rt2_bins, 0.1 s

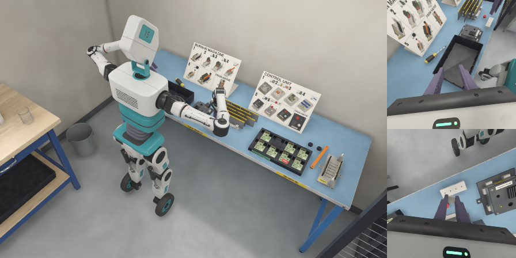R 329 -392 90, 1 -1 -100, 50 86 -1, 21. L 366 159 251, 33 -47 -82, -82 -57 0, 48. Base. Camera -896 -994 1505, 57 36 -74, 57 -82 4

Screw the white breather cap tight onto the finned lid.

0 135 147 131 128 128 160 255 128 128 128 128 128 128 160 128 128 128
